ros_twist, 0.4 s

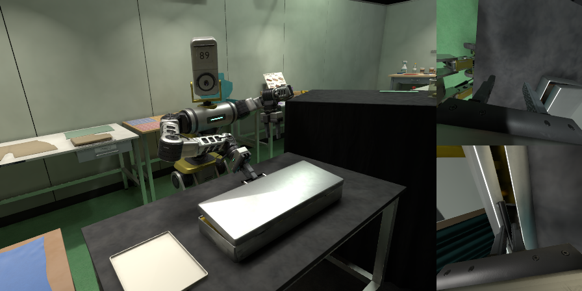R 449 -91 107, 83 -2 -56, -56 2 -83, 12. L 286 226 182, 14 -1 -99, 99 -3 14, 59. Base. Camera 1114 -765 557, -76 58 -31, 62 78 -6

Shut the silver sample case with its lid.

right_twist: {linear: {x: -0.006, y: 0.000, z: -0.035}, angular: {x: 0.00, y: 0.00, z: 0.00}}
right_gripper: {position: 0.008}
left_twist: {linear: {x: 0.000, y: 0.000, z: 0.000}, angular: {x: 0.00, y: 0.00, z: 0.00}}
left_gripper: {position: 0.059}
cmd_vel: {linear: {x: 0.000, y: 0.000}, angular: {z: 0.000}}
